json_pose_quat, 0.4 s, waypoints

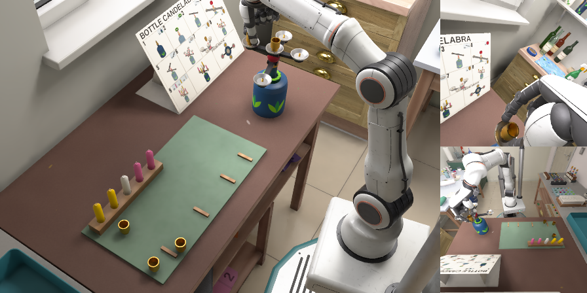R 552 -345 1059, 1 0 -100, 9 -100 0, 9, tips 4 44 177, 39 85 179, 9 63 100, -14 59 89, -31 58 80. Camera 188 834 1934, 24 -62 -75, -93 -37 1
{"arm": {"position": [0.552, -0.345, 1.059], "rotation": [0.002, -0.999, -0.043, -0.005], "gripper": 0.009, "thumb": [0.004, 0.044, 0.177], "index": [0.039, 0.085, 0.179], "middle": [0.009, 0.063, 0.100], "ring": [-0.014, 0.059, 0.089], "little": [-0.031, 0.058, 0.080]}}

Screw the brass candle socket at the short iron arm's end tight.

{"arm": {"gripper": 0.001, "thumb": [0.016, 0.062, 0.176], "index": [0.033, 0.067, 0.174], "little": [-0.030, 0.058, 0.080]}}
